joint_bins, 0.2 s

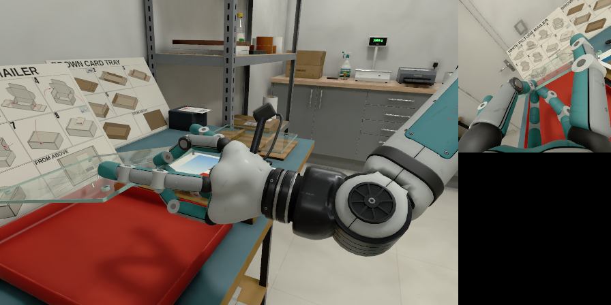R joints -60 38 86 -114 61 -49, 617 550 161, 99 11 2, 2 0 -100, 2, tips 0 -6 145, 90 -29 145, 6 9 144, -6 9 144, -90 -29 144. Torso joints 486. Base. Camera 360 818 315, 47 -81 -34, -86 -51 3

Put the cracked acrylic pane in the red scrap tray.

128 134 127 129 127 132 35 128 128 127 128 128 128 129 128 128 127 128 129 128 128 128 128 128 128 128
